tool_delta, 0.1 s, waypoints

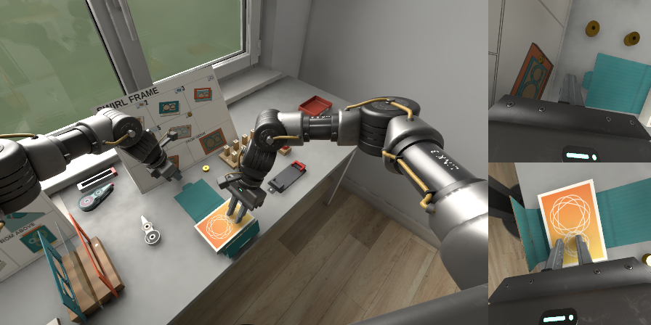R -28 602 342, -32 90 -30, -69 0 73, 24. L -228 612 498, 25 94 24, 68 0 -73, 0. Base. Camera 640, 0 74 68, 100 0 0

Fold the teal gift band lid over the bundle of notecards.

R496500508499500501501 L504516517498500500500 B500500500
